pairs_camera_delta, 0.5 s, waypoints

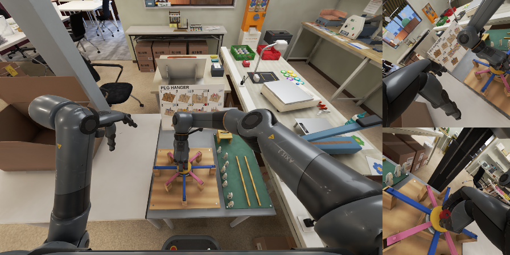R -32 178 696, 0 70 72, -7 71 -70, 22, tips 16 27 123, 25 65 124, 6 67 124, -13 41 58. L -254 28 531, -1 67 74, -33 70 -63, 96, tips 17 13 122, 29 -106 123, 6 -107 125, -18 -107 121. Base. Head 0 49. Camera 759, 0 -66 -75

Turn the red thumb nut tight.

R: position x=+1 y=+3 z=-2 rotation rx=-0.5 ry=+35.0 rz=+40.0 grip=-15 thumb thumb_x=+7 thumb_y=+37 thumb_z=-16 index index_x=-2 index_y=-19 index_z=-7 middle middle_x=+0 middle_y=-19 middle_z=-8 ring ring_x=+0 ring_y=+1 ring_z=-2 | L: position x=+1 y=+0 z=+0 rotation rx=+0.0 ry=-0.1 rz=+0.1 | base forward=+0 left=+0 turn_left=+0.0
